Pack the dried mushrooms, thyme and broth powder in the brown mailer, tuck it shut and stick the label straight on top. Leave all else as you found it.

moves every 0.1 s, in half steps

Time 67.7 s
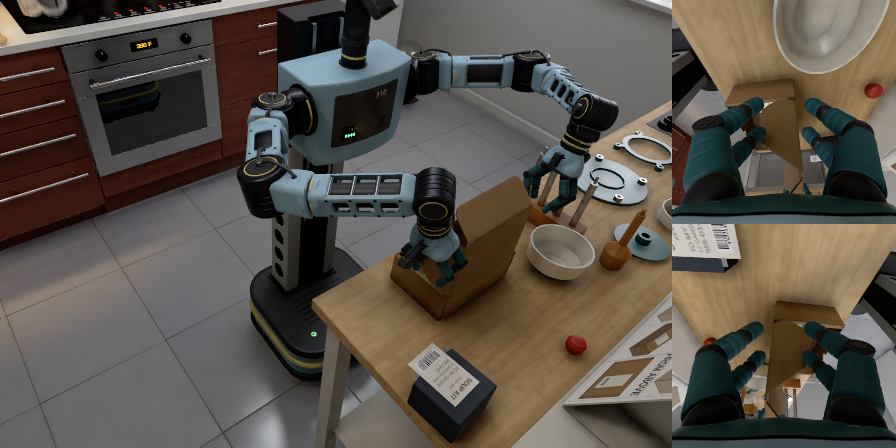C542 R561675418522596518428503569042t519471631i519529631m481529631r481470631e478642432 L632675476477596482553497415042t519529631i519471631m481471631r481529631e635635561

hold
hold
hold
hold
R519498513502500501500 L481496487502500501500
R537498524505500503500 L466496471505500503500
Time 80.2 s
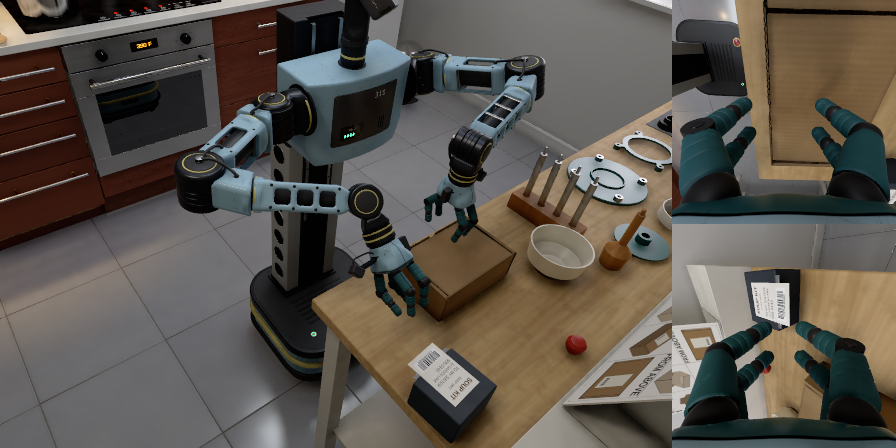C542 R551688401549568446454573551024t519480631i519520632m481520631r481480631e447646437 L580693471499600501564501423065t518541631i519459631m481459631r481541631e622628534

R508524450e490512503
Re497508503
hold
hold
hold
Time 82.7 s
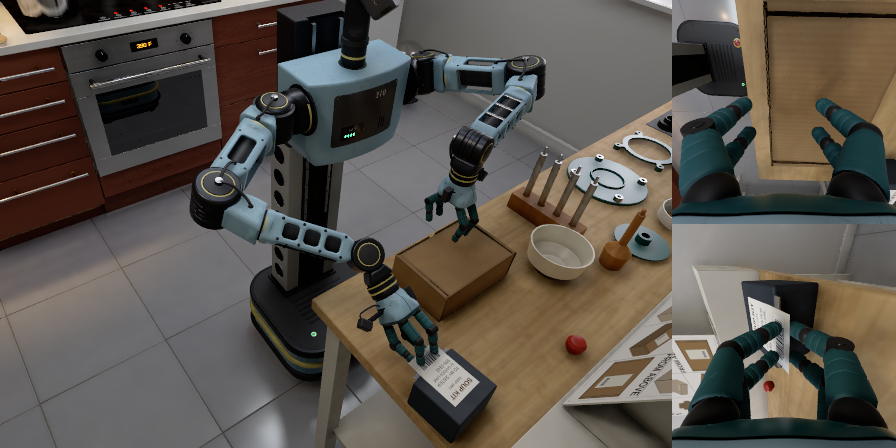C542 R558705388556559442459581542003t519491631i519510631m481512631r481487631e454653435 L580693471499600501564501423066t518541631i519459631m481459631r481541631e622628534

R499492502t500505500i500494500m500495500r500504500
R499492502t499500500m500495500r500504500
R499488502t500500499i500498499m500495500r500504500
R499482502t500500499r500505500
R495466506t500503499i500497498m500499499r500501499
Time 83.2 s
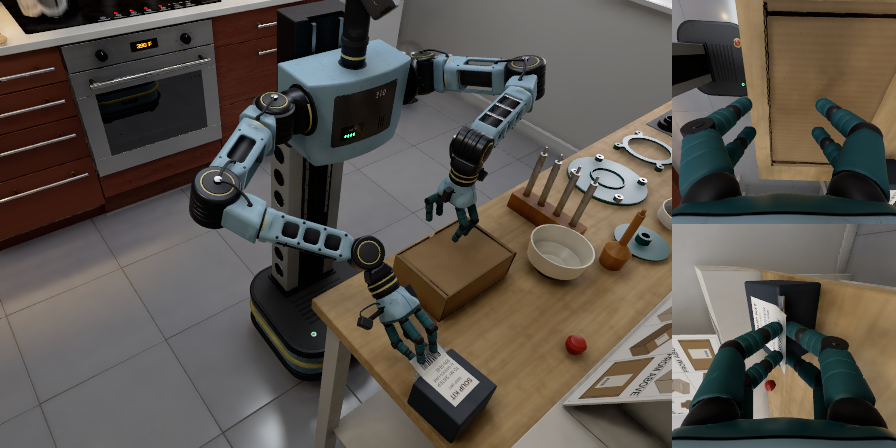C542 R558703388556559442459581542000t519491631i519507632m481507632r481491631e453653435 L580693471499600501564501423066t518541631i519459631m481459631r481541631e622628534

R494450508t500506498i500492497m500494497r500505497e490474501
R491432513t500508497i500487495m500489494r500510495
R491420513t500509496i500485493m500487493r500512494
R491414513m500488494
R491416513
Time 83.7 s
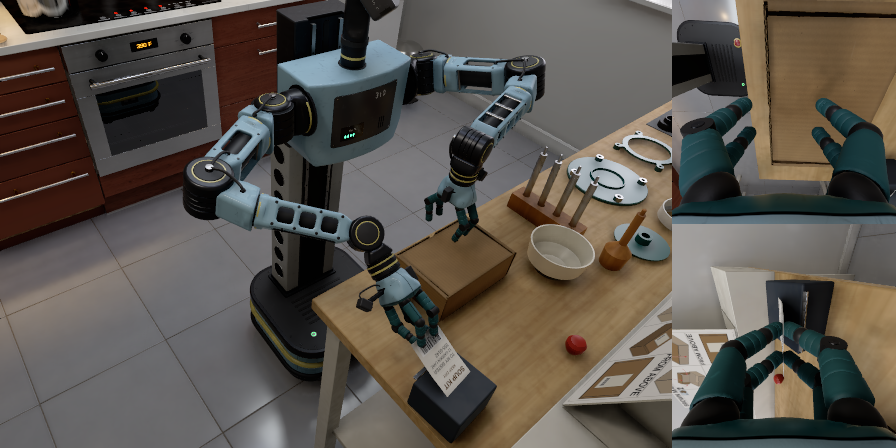C542 R556690390556558441459581542000t519493631i519505631m481505630r481493630e450648436 L580693471499600501564501423066t518541631i519459631m481459631r481541631e622629534

R493438511i500487494
hold
hold
hold
hold
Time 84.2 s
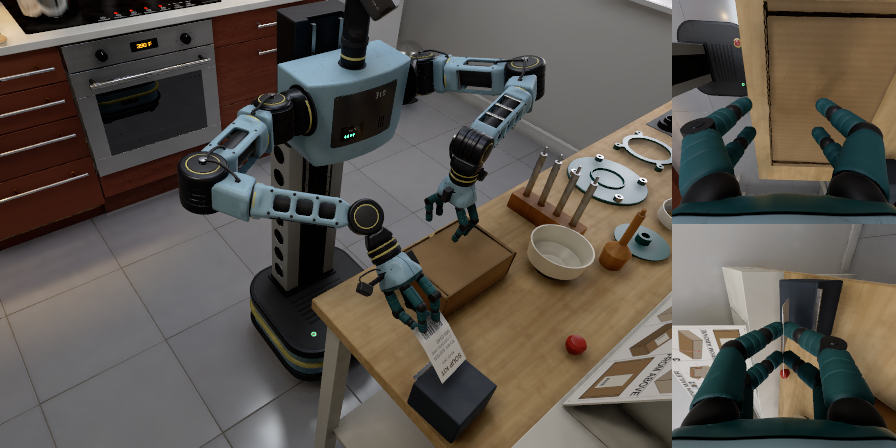C542 R555682391556559441459581542000t519493631i519505631m481505630r481493630e449646436 L580693471499600501564501423066t518541631i519459631m481459631r481541631e622629534

R517498551495502497500 L539492497494500495500t500494500i500506500m500506500r500494500
R534500598491502492500 L578486489488500489500t500488500i500512500m500512500r500488500
R548500640488504489500 L612482485483500486500t500488500i500512500m500512500r500488500
R554500653486504488500e563510481 L624480483481500485500t500488500i500512500m500512500r500488500e525492547
R555500655486504488500e587510476 L626480483481500485500t500488500i500512500m500512500r500488500
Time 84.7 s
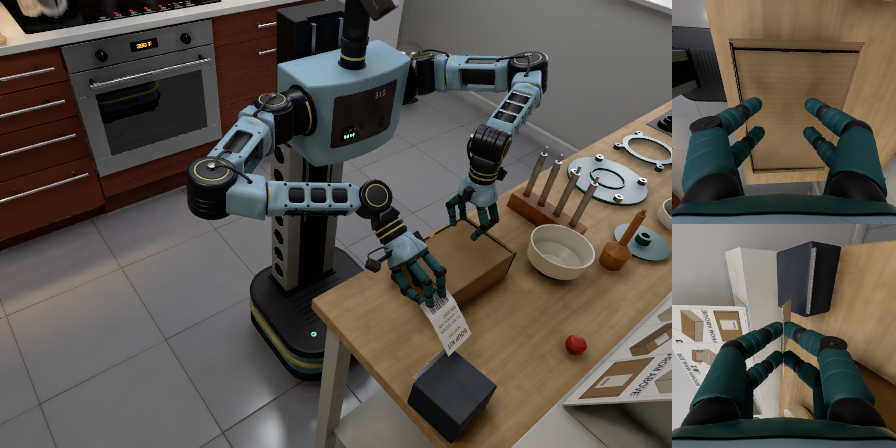C542 R561683409557553437464585538000t519493631i519505631m481505630r481493630e454647434 L595691468505600494564492423041t518528631i519471631m481471631r481530631e626628540

R552500653486504488500e606512478 L624480481483500484500t500487500i500512500m500512500r500488500e516496531
R551500654488504487500e627516485 L624480481483500484500t500494500i500512500m500512500r500488500
R551500654488504487500e644518494 L618480483482500482500t500494500i500505500m500505500r500494500
R553502655488504487500e667498508 L586486489486500488500i500505500m500505500r500495500
R553500655486504488500e685480526 Lt500493497i500507497m500507497r500492497
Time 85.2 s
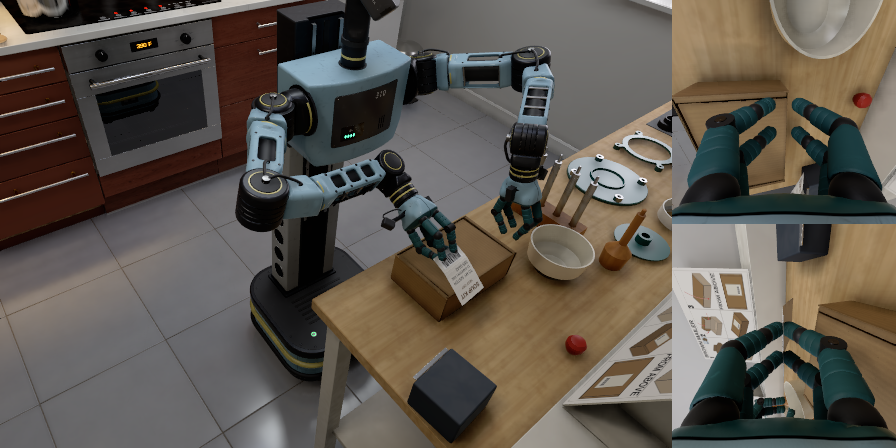C542 R572683440560542431473591531000t519493631i519505631m481505630r481493630e479650431 L619687464515597482562477425015t518515632i519484631m481484631r481516631e630628548

R553500655486504488500e696454554 L516496499t500499500i500501500m500501500r500499500
R548500646486504488500e685444574 Lt500501500i500500501m500500501r500499500
R532500605e633452568 Lr500502501
R516498560494502495500e572474543
L496498501499500498500
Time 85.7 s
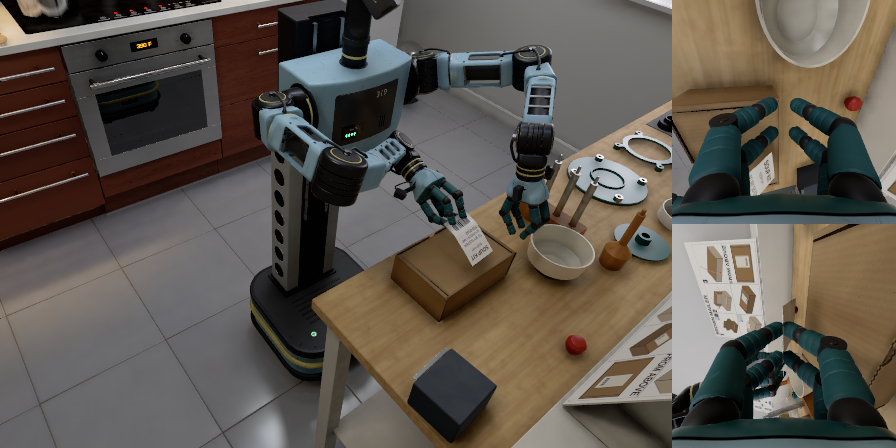C542 R581683465560531427480595524000t519493631i519505631m481505630r481493630e512641443 L622687464516597481562475425012t518514631i519486631m481486631r481514631e630628549

hold
L496498499
R498500501
hold
hold
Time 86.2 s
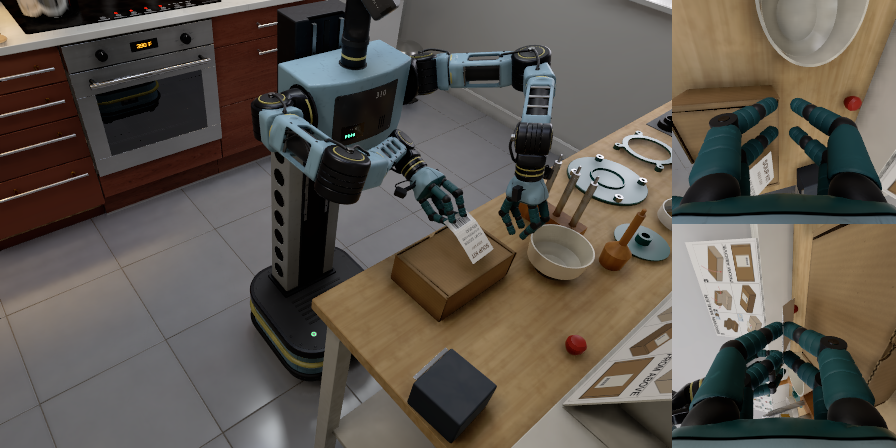C542 R581683466560531427480595524000t519493631i519505631m481505630r481493630e512641443 L622687464516597480562474425012t518514631i519486632m481486632r481514631e630628549

hold
hold
R497500497 L496498499
L493498498
hold
L496498499
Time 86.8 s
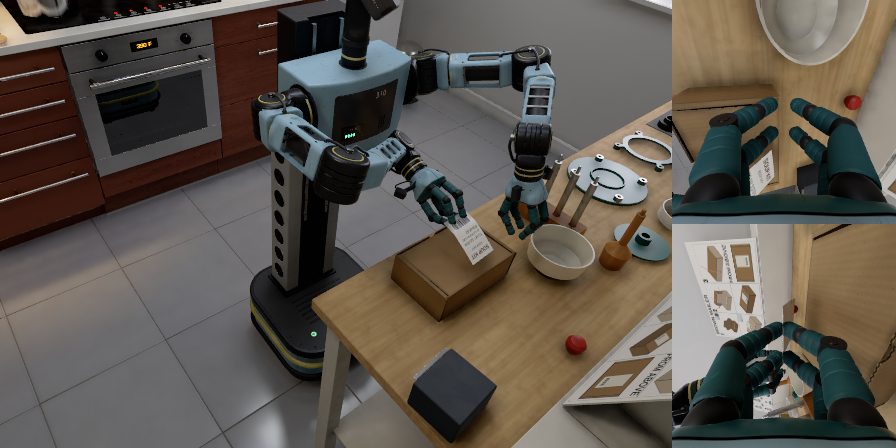C542 R581683465560531427480595524000t519493631i519505631m481505630r481493630e512641443 L621687463516597481562474425012t518514631i519486632m481486632r481514631e630628548

hold
hold
R494520502499504504500e510496505 L480506489
R494540502501506510500e522490516 L461514476500502500500
R492552502507506517500e522486518 L445520464
R492552502517504522500e509482510 L440520460498502501500
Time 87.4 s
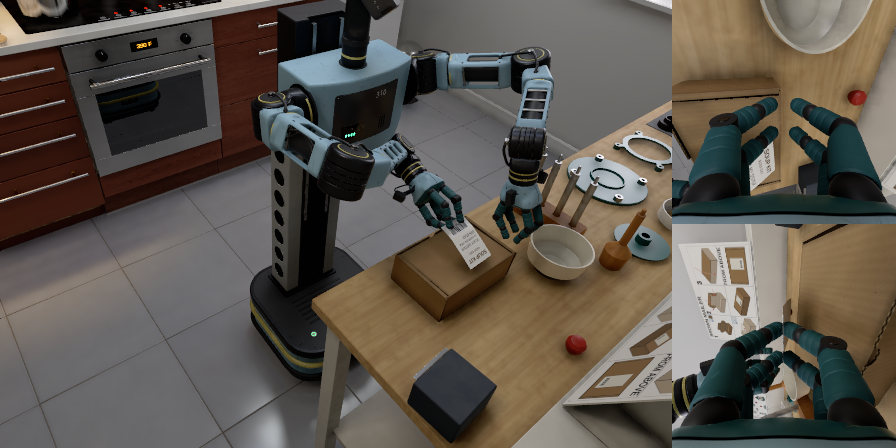C542 R581688465557534426477594525000t519493631i519505631m481505630r481493630e515640445 L617689460516597481561475425012t518514631i519486632m481486632r481514631e628628544

R492544502526504525500e496476501 L438520460
R493538504533502528500e486474494 L436522461498502501500
R493532504535500527500e481484491 L438522462
R493528506533500526500 L438522462
R495520504522500518500 L438524460
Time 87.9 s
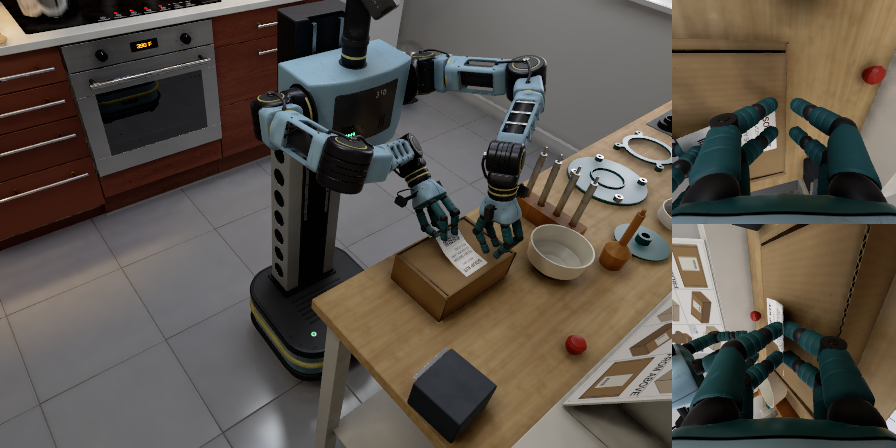C542 R579697466548558434461581543000t519493631i519505631m481505630r481493630e513636444 L605693452516597480561475425012t518514631i519486632m481486632r481514631e623629534

R497510503514500511500 L438526460
L451528469
L466530483
L483528493
L494524500
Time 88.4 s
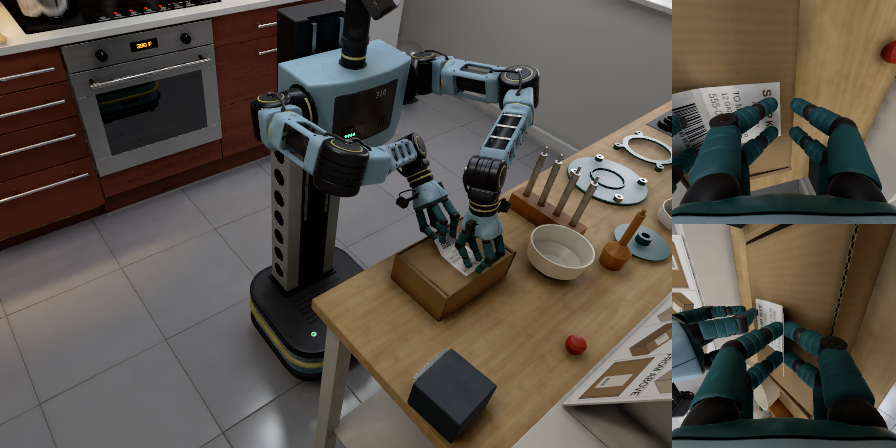C542 R579698466545564438457577548000t519493631i519505631m481505630r481493630e512637443 L596699446516597480560475424012t518514631i519486632m481486632r481514631e617632526

L498516501
hold
hold
hold
R500498500t500506497i500490495m500492496r500509496 Li500497501m500497501
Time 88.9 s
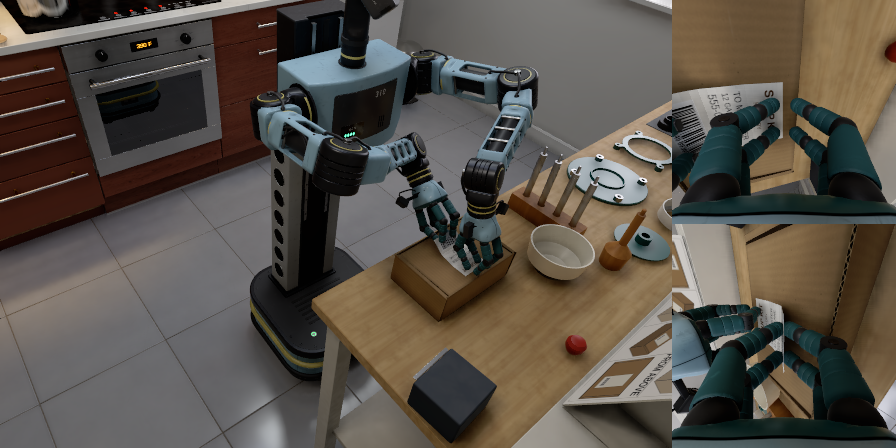C542 R579698466545564438457577548000t519493631i519505631m481505630r481493630e512637443 L595700446516597480560475425010t518514631i519488630m481488631r481514631e617633526

Rt500502499i500497499m500497499r500503499
R501498498t500499500i500501500m500501500r500499500 Lm500496501
R501498498t500497500i500503500m500503500r500497500 Li500496501
Rt500495500i500505500m500505500r500495500
R502498499t500492500i500512499m500510500r500490500 Li500496502m500496502
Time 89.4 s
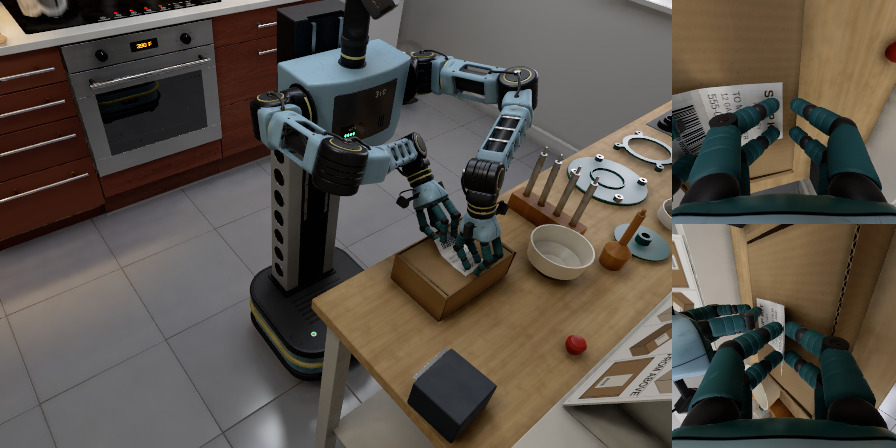C542 R579698466545564438457577548001t519490631i519508631m481508631r481490630e511637443 L595700446516597480560475425011t518514631i519487630m481488630r481514631e617633526

R502498499i500512499m500508500r500494500 L500506500i500495502m500495502
R500498500i500511499
R494498508
R484498517 Lm500495502
R472496525i500502500r500500501 Li500495502m500494502
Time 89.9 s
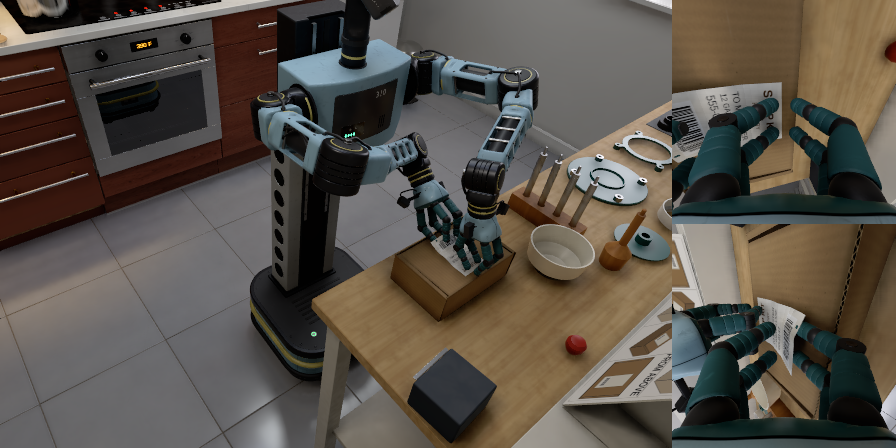C542 R580698466545564438457577548019t519484631i519519631m481516631r481484630e512637443 L595700446515597480560475424011t518514631i519487630m481487631r481514631e617633526

R462494526i500501500 Li500495502m500495502
R452486506503500503500 Li500495502
R444482475507500504500i500501500 Li500496502
R447480436512500507500i500499500
R456484409517500507500e374480450 L502506499i500497502
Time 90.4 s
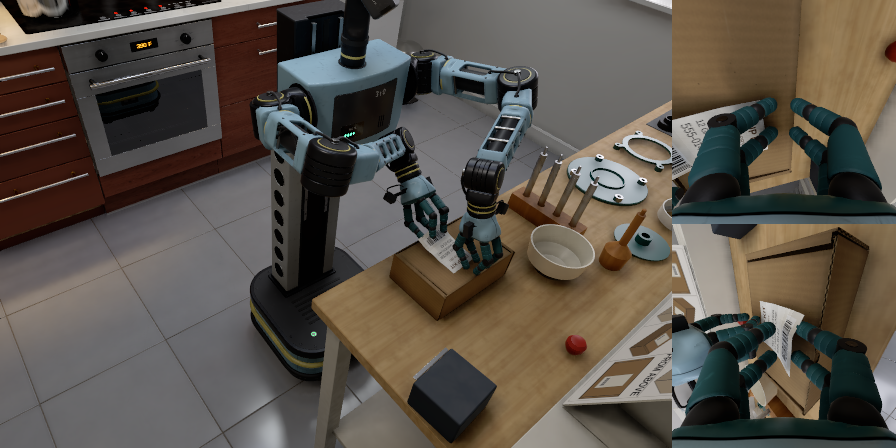C542 R570695465545567440456575550020t519484631i519520631m481516631r481484631e504635439 L595700446516597480561475425013t518514631i519485631m481485631r481514631e617633526

R463492398519502507500i500498500e370488458 Lm500497502
R467502403516502506500i500498500e379496467
R470516430511500503500i500498501
R478528456507500502500i500498501
R486532481 Li500498502
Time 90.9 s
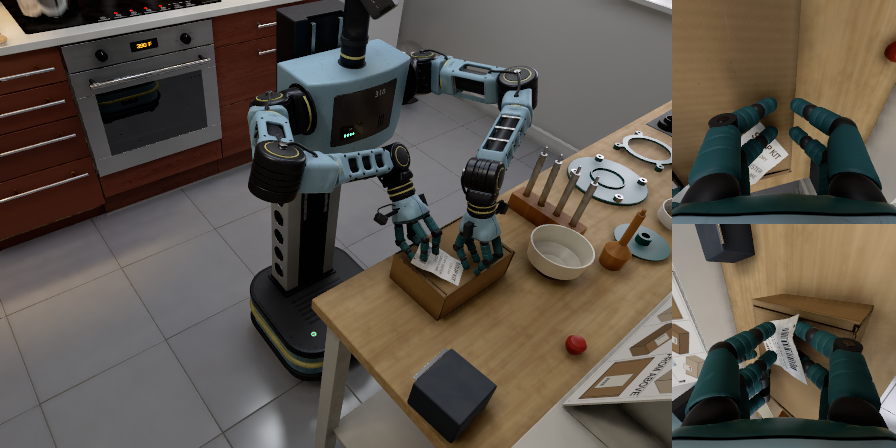C542 R564697448542574448454567557017t519484631i519517631m481516631r481484631e482635433 L595700446516597480560475425013t518514631i519485632m481485632r481514631e617633526

R494530493i500498500 Lm500498501
hold
Li500498501
Ri500505502m500501501
R501506498i500507502m500502501 Lm500498500
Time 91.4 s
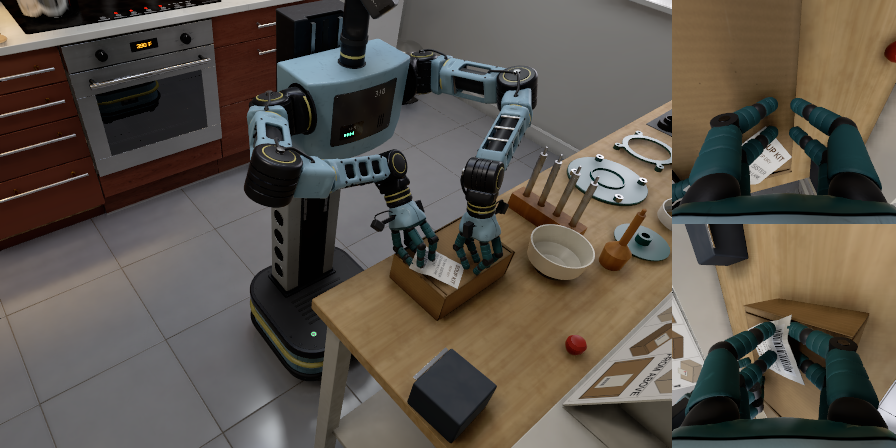C542 R563700448542574448453567558010t519484631i519510629m481514630r481484631e482637432 L595700446516597480561475425012t518514631i519486632m481486632r481514631e617633526

Ri500508502
Ri500509503
Rt500505500i500505502m500497501r500506500 L502504499
R501504498i500504502 L502498499
R501502498t500505500m500497501r500506500 L502490499i500497500
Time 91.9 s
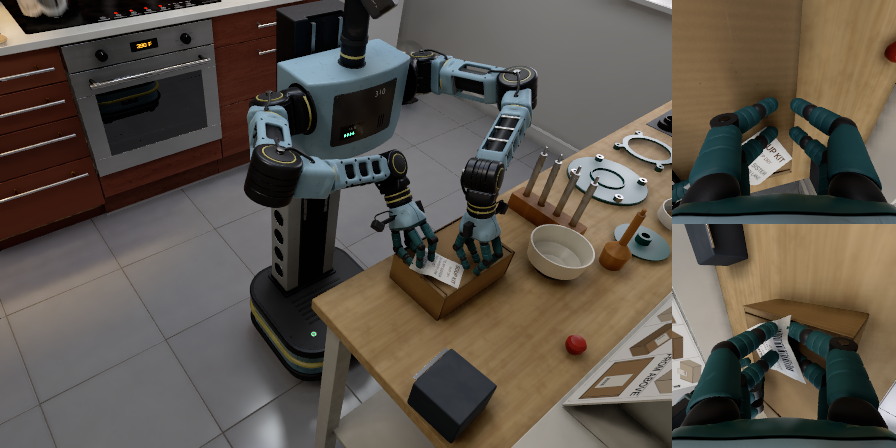C542 R563700447542574448453567558006t519487631i519510629m481512631r481487631e481637432 L595700446516597480561475425012t518514631i519486632m481485631r481514631e617633526

R502500499t500505500m500496500r500506500 L502484499m500499500
R501498502t500505500m500495500r500506500 L501480502i500499500m500501500
R501496502t500505500m500495500r500506500 L499478504i500501499
Rt500504500m500497500r500502499 L503480510i500502499
R501496502t500502499i500499500m500496498r500505497 L510484518
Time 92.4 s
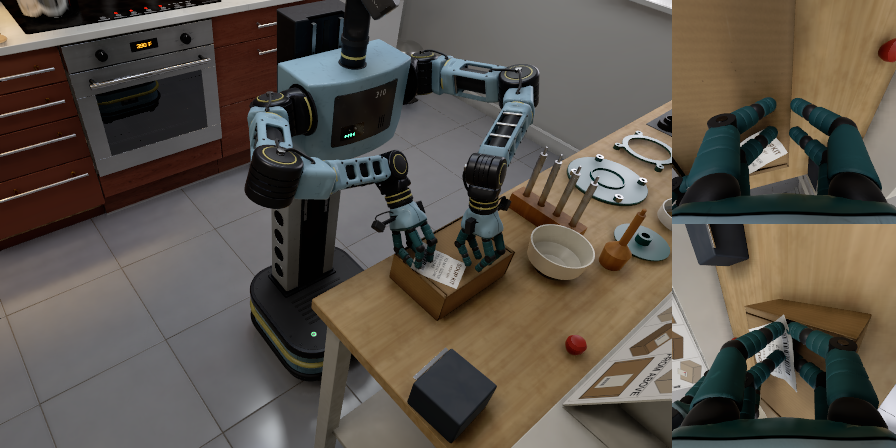C542 R563700447542574448453567558001t519494631i519511630m481508632r481493632e481636432 L595697446516597480560474425013t518514631i519485631m481485632r481514631e617631527

R499496502t500504497i500493497m500491495r500510494 L513488523
R499494502t500506496i500489495m500487493r500514493 L515490529i500501500
Rm500488494r500512494 L515492529
Ri500492497 L515492529
R501492504496502499500 L519492528
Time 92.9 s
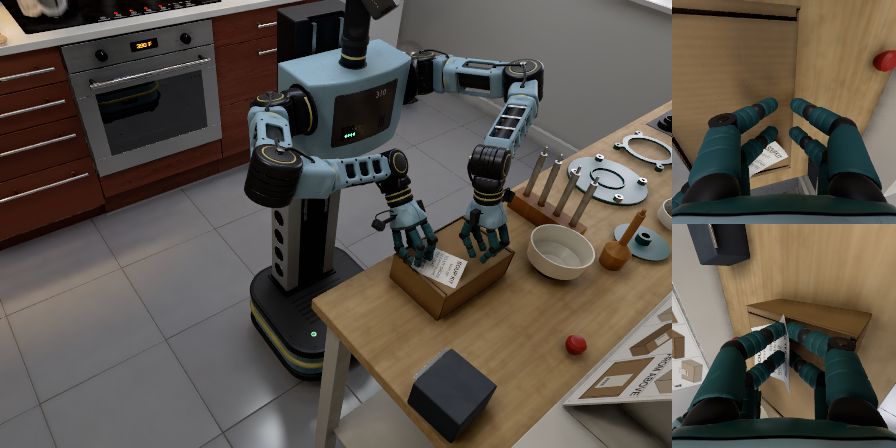C542 R563699447542574448453567558000t519495630i519508629m481507630r481495630e481636432 L598695451516597479560474425012t518514631i519486631m481485632r481514631e621630531

R502480506489508499500 L526490524
R505468509485512498500 L532488522
R506462513480514498500 L535488521
R511462516479516498500 L535488521499502498500
R517464520476518497500 L535488521
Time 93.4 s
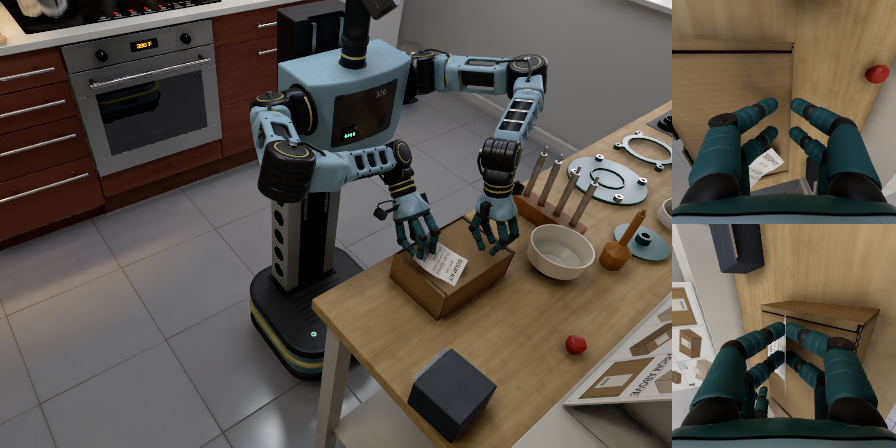C542 R564693448539568438458573554000t519495630i519508629m481507630r481495630e488634434 L605693455516597479560474424012t518514631i519486631m481485632r481514631e625629537

R526468524474522497500e593484532 L535488519
R535476531470522497500e610482546 L535488519
R540484536470524497500e619478562 L535488519
R543488539470522497500e616476574 L535488521
R546490541470522497500e608476582 L535488521
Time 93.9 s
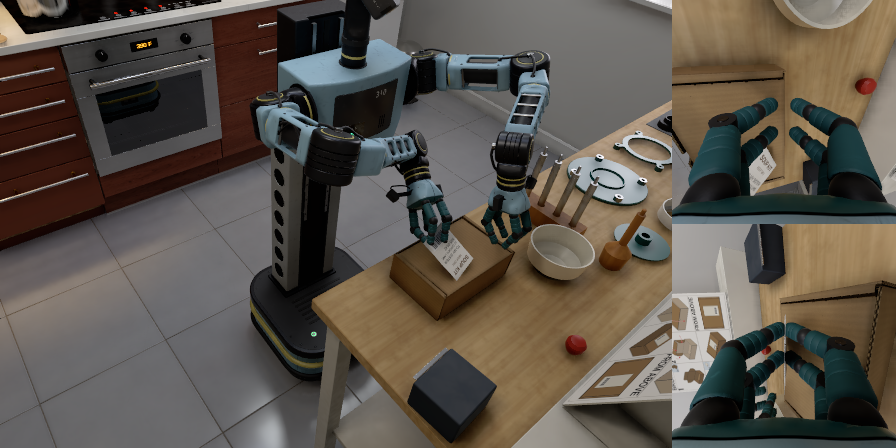C542 R571689454528554421468583545000t519495630i519507629m481506630r481495630e509630444 L612690459516596479560474424012t518514631i519486631m481485632r481514631e628629543

R544492541470522497500e600480589 L535488519
R543492539470522497500e595486599 L535488519
R543492539472522496500e582490599 L535488519
R537492533476518497500e563496585 L527490515
Re538500556 L516494510
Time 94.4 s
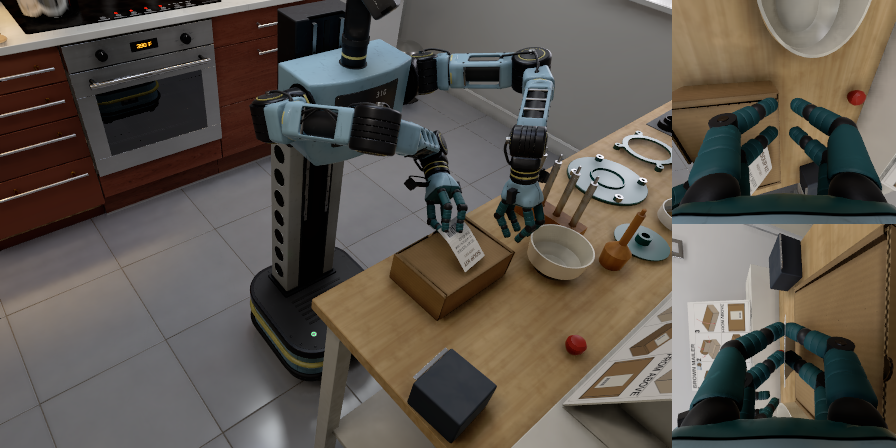C542 R580687461516536408475592531000t519495630i519507629m481506630r481495630e528627463 L620688463516596479560474424012t518514631i519486631m481485632r481514631e630629548

R507496510493504498500
hold
hold
R498500501
hold
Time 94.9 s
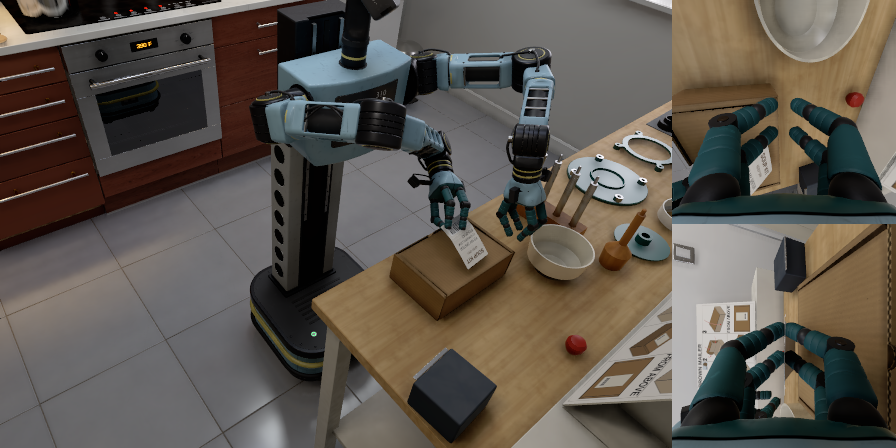C542 R581686462514533407476593529000t519495630i519507629m481506630r481495630e530627466 L621688463516596479560474424012t518514631i519486631m481485632r481514631e630629549

hold
R495512497500502500500 L483504491502504501500
R494524495499506502500i500492496r500511495 L467510481505508503500
R493532498502508506500 L455514474505512503500e483500459
R494532500507508510500 L450516471505514503500
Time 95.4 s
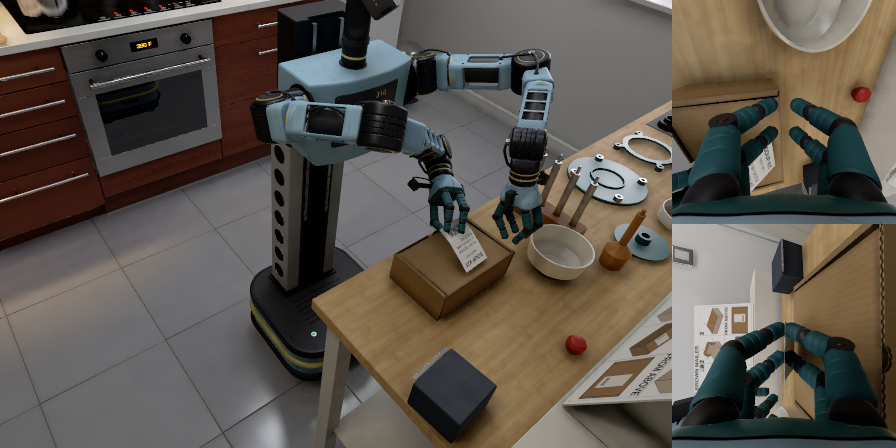C542 R581689462511533406476593529000t519495630i519507628m481506630r481495630e531629467 L617689461514597481557476422012t518514631i519486631m481485632r481514631e629629545

R495528504517504514500 L450516471505514503500
R495522506522502516500 L448516472506514505500
R496518507524500518500 L450516471506514505500
R495516506524500518500 L448518472506514505500
R497514505522500518500 L450518471506514505500
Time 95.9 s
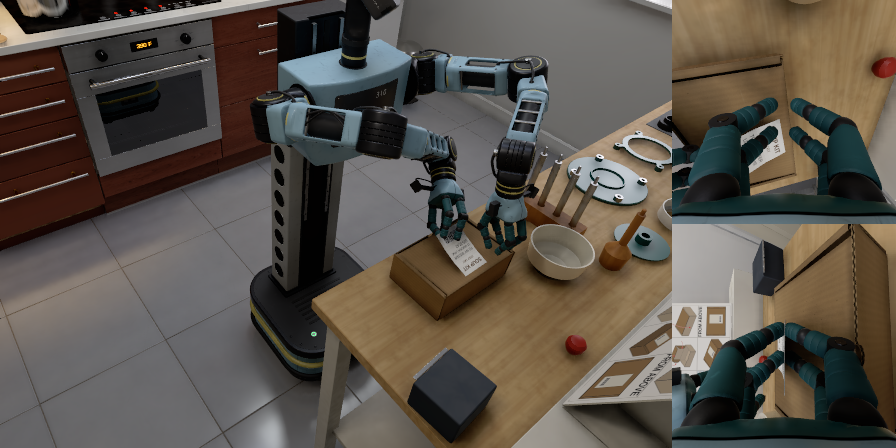C542 R580695463505546411466584542000t519495630i519507628m481506630r481495631e531631465 L607693455510598484550481415012t518514631i519486631m481485632r481514631e625630536

R497512505522500518500 L452516473506512505500
R497508505 L465512481
L480504489502504501500
hold
hold
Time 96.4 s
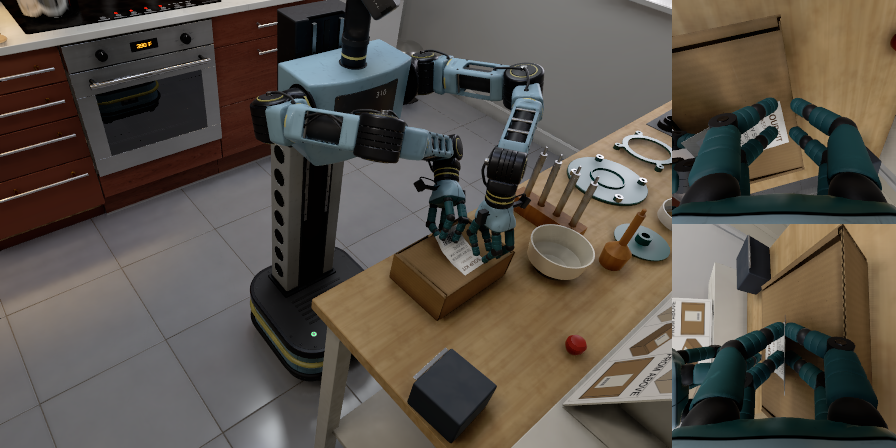C542 R580697464501555416460577550000t519495630i519507628m481506630r481495631e530632463 L601695451507599486545484412012t518514631i519486631m481485632r481514631e621632531

hold
R496500501 L484506496
R495500504501500502500 L470510492
R493500504 L459514487499502498500
R492498507 L458514485
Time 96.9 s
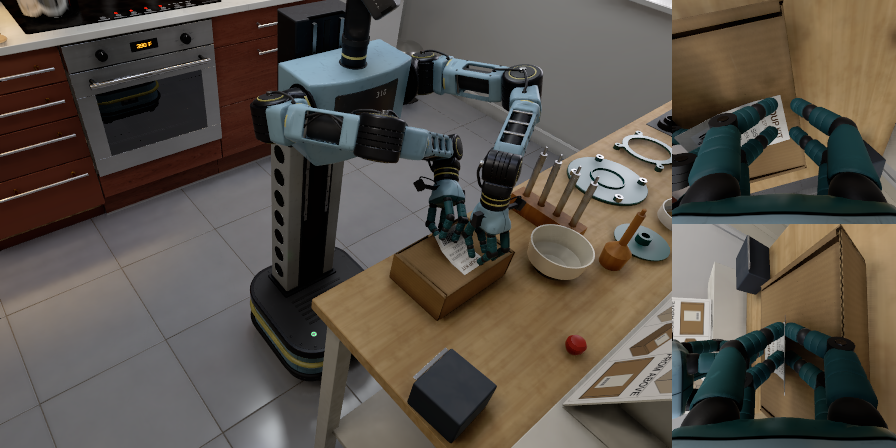C542 R580697464501555416459577550000t519495630i519507628m481506630r481495631e530632463 L598697450507599486545484412012t518514631i519486631m481485632r481514631e620633529

L466518490
L477518494
L487518500
L494516502
R498500501 L497514503
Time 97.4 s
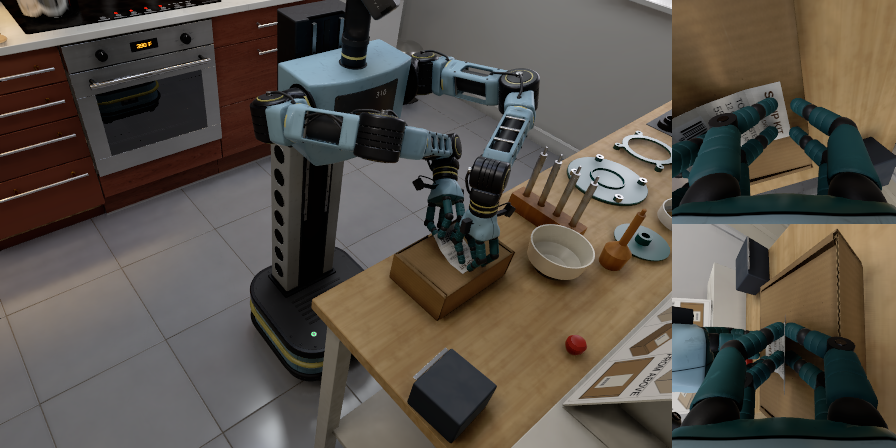C542 R579697465501555416459576550000t519495630i519507628m481506630r481495631e530632463 L593700449508599486544484412012t518514631i519486631m481486631r481514631e618634526

L498512501
R498500501502500499500 L498512501
hold
Li500498501
Li500497502
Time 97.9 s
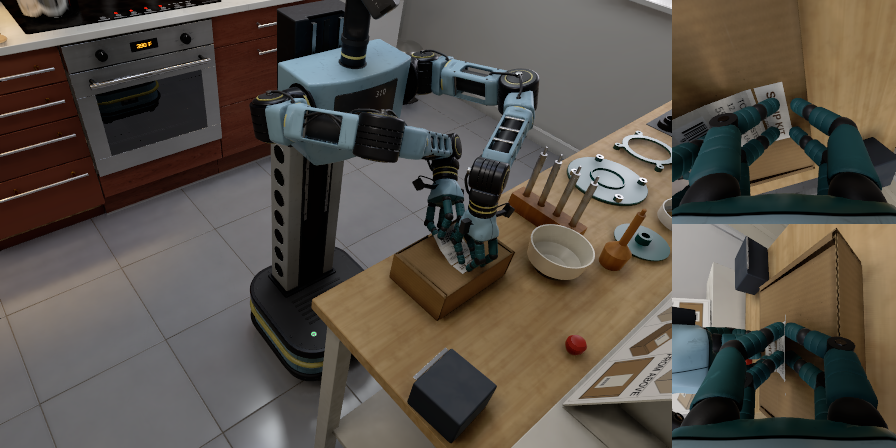C542 R579697465501555417459576550000t519495630i519507628m481506630r481494631e530632463 L593701449507599486544484412010t518514631i519488630m481488630r481514631e618634526

hold
Lm500497501
Li500496502m500497502
Lm500496502
Rt500502499i500496498m500495497r500506497 Li500495502
R498498501t500501500i500501500m500499500r500499500
Rt500498500i500502500m500502500r500498500 Lm500495502
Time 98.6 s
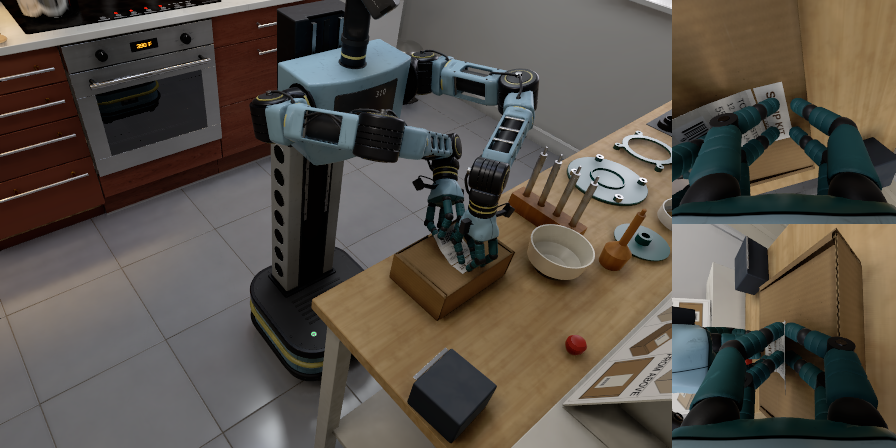C542 R579697465501555417459576550000t519494630i519508628m481507630r481494631e530632463 L593701449508599486544484412010t518514631i519488630m481487630r481514631e618634526

Rt500496500i500504500m500504500r500496500 Li500494502
Rt500490500i500509501m500509500r500490500 Li500494503
Rt500491501i500510502m500510500
Ri500506502m500510500 Li500494503m500495503
R496498501i500501501m500508500
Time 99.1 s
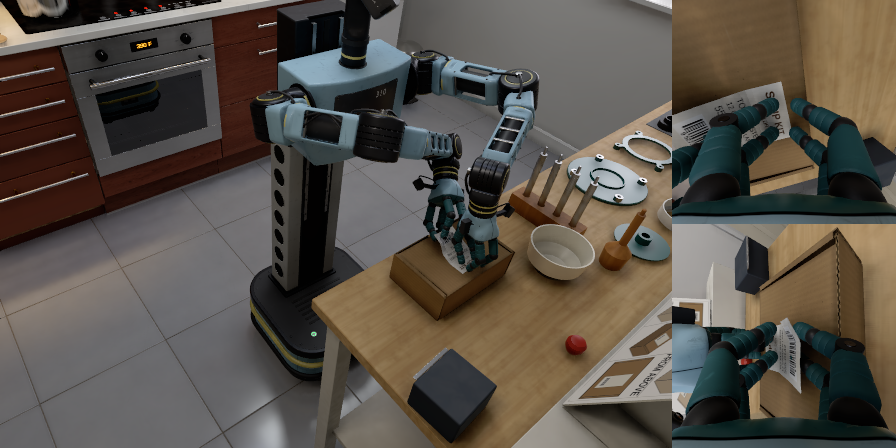C542 R579697464501555417459576550017t519484631i519517630m481516631r481484631e530632463 L593701449508599486544484412011t518514631i519487631m481487631r481514631e618634526

Rt500499500i500499501 Li500493503
Rt500499500 Lm500495502
R495498504
Rm500501500 Lm500494502
R495496504
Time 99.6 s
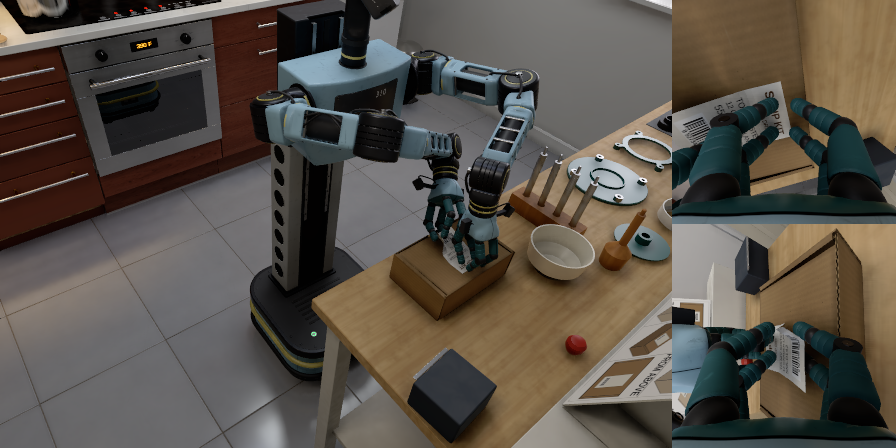C542 R579697465501555417460576550018t519483631i519517631m481520631r481483631e530632463 L593700449507599486544484412011t518514631i519487631m481486631r481514631e618634526

Rm500500501 Li500493502
R495496504 L500512500
R495498504m500498500e502490508
R497500503e503486511
R497500503m500497500e502480512
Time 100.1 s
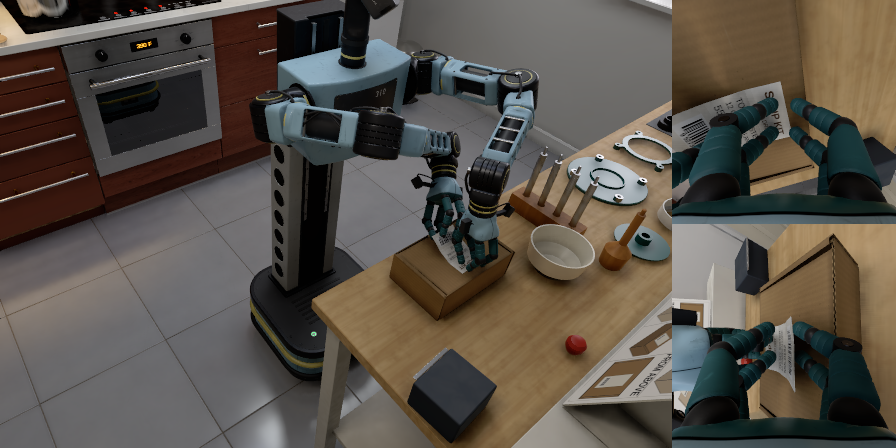C542 R578696465501555417459576550017t519483631i519517631m481519631r481483631e530630463 L593700449508599486544484412012t518514631i519486631m481486631r481514631e618634526

Rm500498500e501484510 Li500493502
hold
hold
hold
R498500501
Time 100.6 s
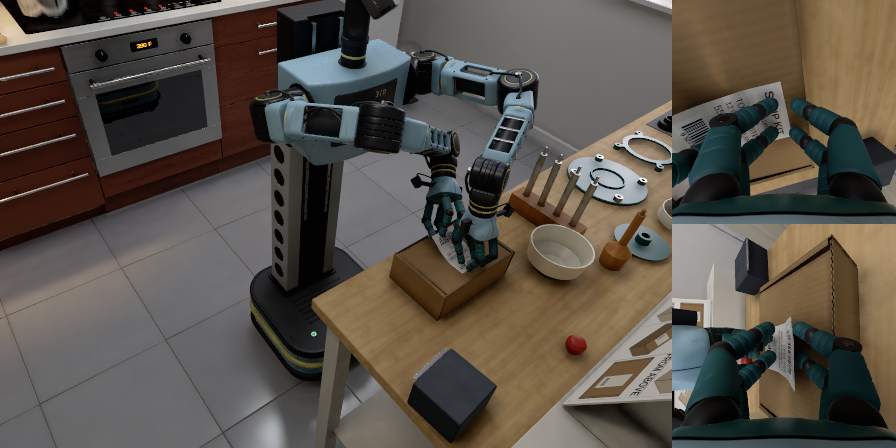C542 R578696466501555417459576550017t519483631i519517631m481517631r481483631e530628465 L593700449507599486544484412012t518514631i519486631m481486631r481514631e618634526

R495500504
R492500507 Li500492502
R490500509
R491500511
R491500511
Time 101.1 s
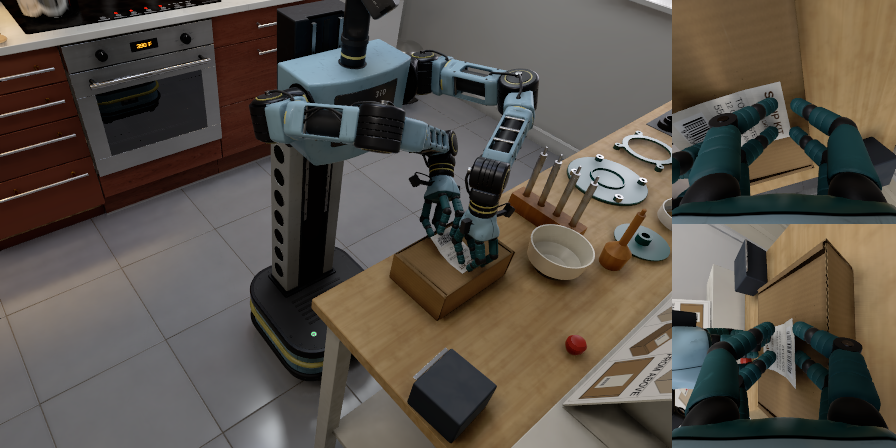C542 R577696467501555417459576550017t519483631i519517631m481517631r481483631e530628465 L593700449507599486544484412012t518514631i519486631m481486631r481514631e618634526

R491500511
R489500512
R489500512
R488500510
R490500509
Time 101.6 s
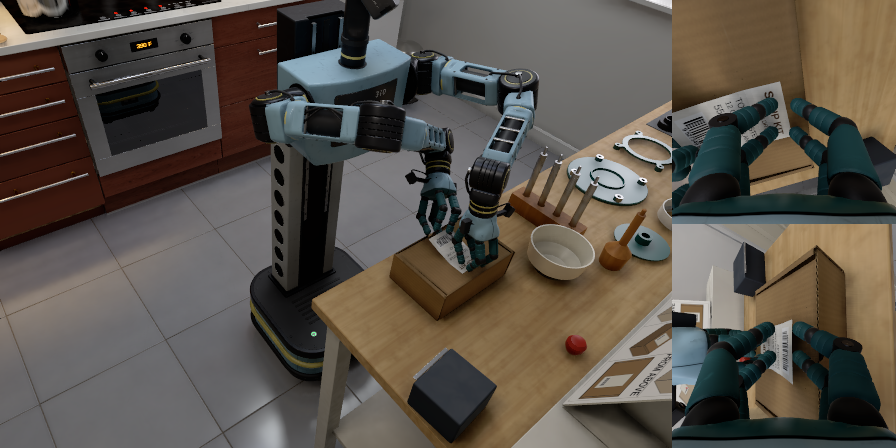C542 R575696470501555417459576550017t519483631i519517631m481517631r481483631e530628465 L593700449507599486544484412012t518514631i519486631m481486631r481514631e618634526

R490500509
R491500511
R489500512
R489500512
R489500512
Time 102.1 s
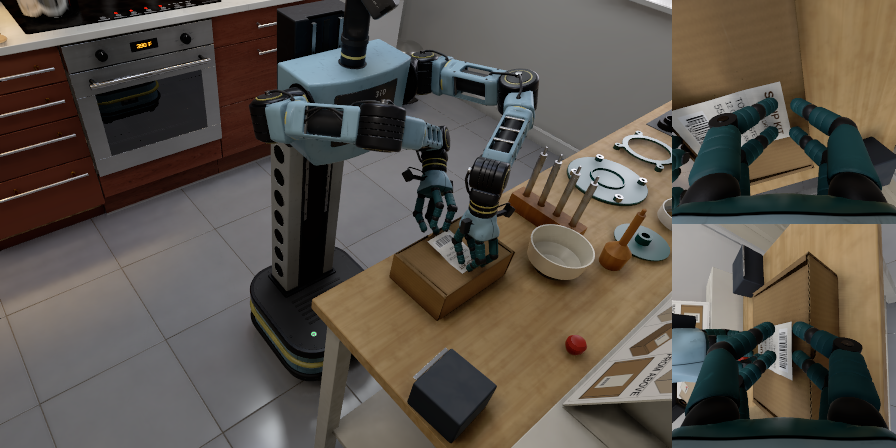C542 R573696472501555417459576550017t519483631i519517631m481517631r481483631e531628466 L593700449507599486544484412012t518514631i519486631m481486631r481514631e618634526

R491500511e503490510 Lm500494501
R491500511e502484514
R490500509e503482516
Re502486512 Li500493503m500495502
hold
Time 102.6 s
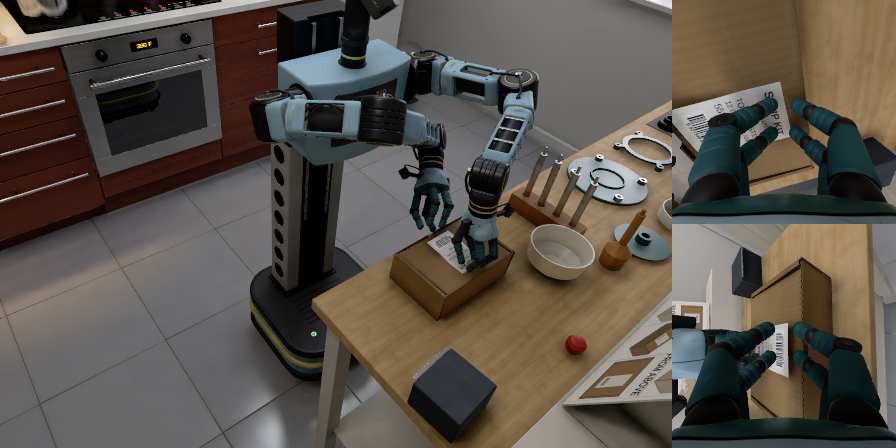C542 R571696474501555417459576550017t519483631i519517631m481517631r481483631e531626468 L593701449508599486544484412012t518514631i519486631m481486630r481514631e618634526

hold
hold
hold
hold
hold
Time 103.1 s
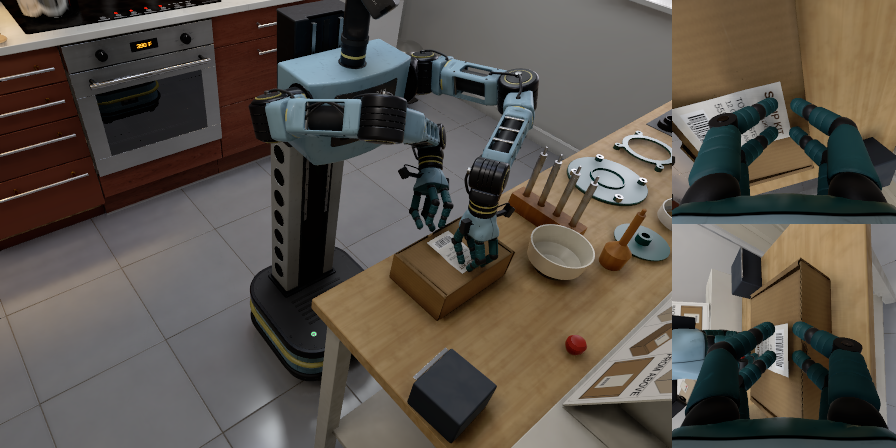C542 R571696474501555417459576550017t519483631i519517631m481517631r481483631e531625469 L593700449508599486545484412012t518514631i519486631m481486631r481514631e618634526

R500500500 Li500492503
hold
hold
R475492480510486493500t500501500m500499500r500501500 Lm500495503
R452486458523472485500
